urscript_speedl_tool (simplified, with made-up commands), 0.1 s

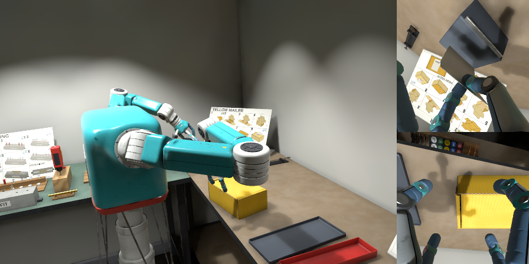R 67 469 1055, 23 96 13, 25 -19 95, 100, tips 0 -57 123, 57 0 123, 0 56 123, -56 0 124. L -69 466 1632, 60 77 22, -73 64 -26, 0, tips 0 8 124, 100 0 105, 0 -2 120, -97 0 107. Base. Camera 1461, -2 26 97, 100 8 0

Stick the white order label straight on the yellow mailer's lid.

right: speedl(in_tool([0.000, 0.000, 0.000, 0.00, 0.00, 0.00]), a=5)
right: rq_move(52)
right: set_thumb([0.000, 0.000, 0.000])
right: set_index([0.000, 0.000, 0.000])
right: set_middle([0.000, 0.000, 0.000])
right: set_ring([0.000, 0.000, 0.000])
left: speedl(in_tool([0.000, -0.052, -0.091, 0.00, 0.00, 0.00]), a=5)
left: rq_move(255)
left: set_thumb([0.000, -0.010, -0.009])
left: set_index([0.000, 0.000, 0.000])
left: set_middle([0.000, 0.000, 0.000])
left: set_ring([0.000, 0.000, 0.000])
set_base([0.000, 0.000, 0.00])
